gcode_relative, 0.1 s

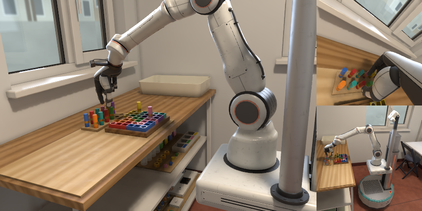R 725 -117 116, 6 -3 -100, 88 -46 7, 25, tips 21 34 177, 21 99 178, 9 62 105, -14 57 94, -30 55 84. Base. Camera -63 840 426, 46 -85 -27, -89 -46 -5

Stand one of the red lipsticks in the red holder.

G91 G1 X0.2 Y0.5 Z-6.1 A0.0 B0.0 C0.0 S22.7
M100 (thumb) -0.2 1.8 0.0
M100 (index) 0.3 -3.7 0.1
